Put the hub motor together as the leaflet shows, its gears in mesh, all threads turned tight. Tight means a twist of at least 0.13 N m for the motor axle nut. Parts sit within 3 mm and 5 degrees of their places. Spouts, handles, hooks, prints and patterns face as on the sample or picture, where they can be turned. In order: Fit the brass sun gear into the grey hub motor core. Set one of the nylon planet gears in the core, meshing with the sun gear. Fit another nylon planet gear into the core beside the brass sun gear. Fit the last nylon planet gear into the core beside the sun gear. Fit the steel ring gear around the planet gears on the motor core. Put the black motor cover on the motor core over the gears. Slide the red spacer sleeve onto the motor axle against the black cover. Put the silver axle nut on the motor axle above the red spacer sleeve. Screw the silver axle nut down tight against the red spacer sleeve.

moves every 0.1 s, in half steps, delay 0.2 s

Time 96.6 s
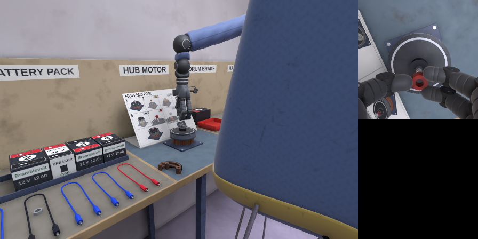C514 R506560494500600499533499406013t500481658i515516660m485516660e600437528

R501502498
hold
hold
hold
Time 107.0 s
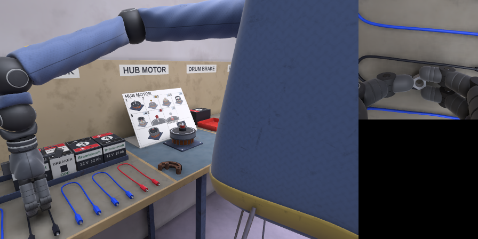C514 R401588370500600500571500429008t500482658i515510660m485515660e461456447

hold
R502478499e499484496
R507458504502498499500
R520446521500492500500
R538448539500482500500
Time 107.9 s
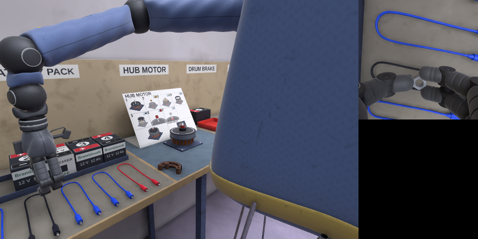C514 R408576377499600500579501438008t500482658i515510660m485515660e466445456

R555474564501464498500
R555474566502462499500
R557482565501462498500
R555482566499464498500e552470554
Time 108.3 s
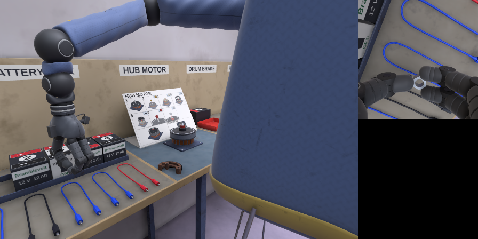C514 R419570391499600500592501462008t500482658i515510660m485515660e476436470

R555480566499464498500
R557482565502464499500
R555484564502464499500
R555484564501464498500
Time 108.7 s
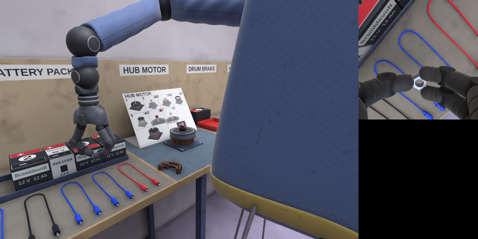C514 R432566406499600500599501489008t500482658i515510660m485515660e489428482

R555484566501462498500e566476551
R555484566499462498500e569474548
R555484566500464500500e573478548
R557486565502464499500e573484546
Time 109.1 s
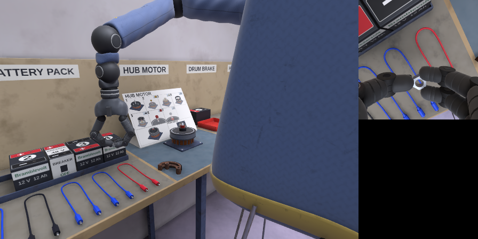C514 R444563420499600500599501517008t500482658i515510660m485515660e502423494

R558488567501464498500e574486544
R555486566501464498500e579486545
R555486564502464499500e579488541
R555486566502464499500e583488539
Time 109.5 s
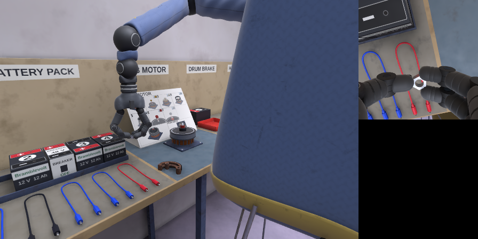C514 R456560435499600500590501543008t500482658i515510660m485515660e519418503

R557488565499462498500e588498540
R555488564499462498500e595528551
R557490565502464499500e596534548
R558490567502464499500i500497499m500497499e598524540
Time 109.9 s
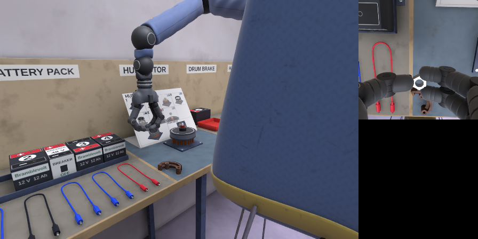C514 R469558450499600499575501567008t500482658i515510660m485515660e537416512

R555488564502464499500e600536539
R557490563501464498500e601542537
R557492565501464498500e596526526
R555494566502462499500e593510516
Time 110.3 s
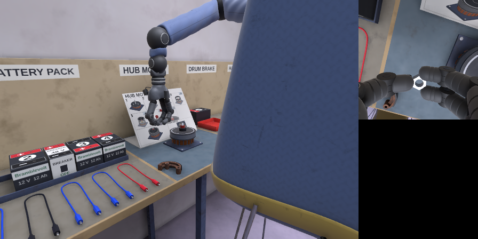C514 R481556464499600499554501584008t500482658i515510660m485514660e559422521

R555494566502462499500e595510514
R555496566502464499500e592516510
R555502564502464499500e589518507
R552508561502464499500
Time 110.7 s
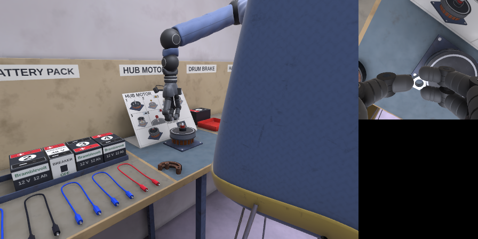C514 R493555479500600499528501596007t500482658i515510660m485514660e580426526

R539514545501470498500
R526520528501478498500
R509520512502488499500
R502518501
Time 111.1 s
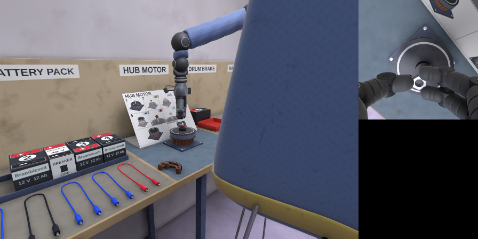C514 R504558492500600499503501600007t500482658i515510660m485514660e597430527

R501514496
R501508496
R499502496
hold
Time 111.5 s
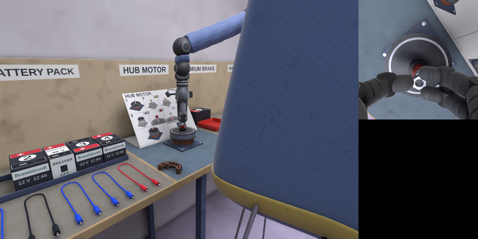C514 R506562494500600499498501600007t500482658i515510660m485514660e598433527

hold
hold
hold
R499496498500492500500
R499498498500484500500
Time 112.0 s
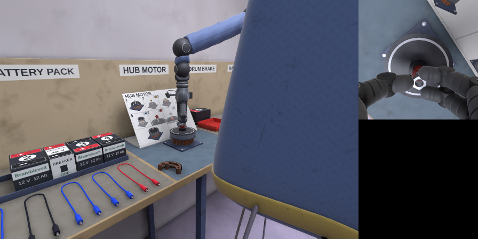C514 R506563493500600500498500600007t500482658i515510660m485514660e598433527

R499498496500480500500e505514503
R499498496500480500500e510526506
R499500498
R499502498
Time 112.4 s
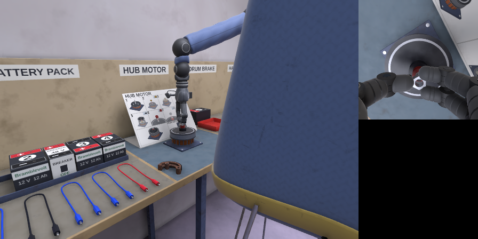C514 R505563493500600499486501599007t500482658i515510660m485514660e598434527

R499506496
R501506496
R501506498
hold
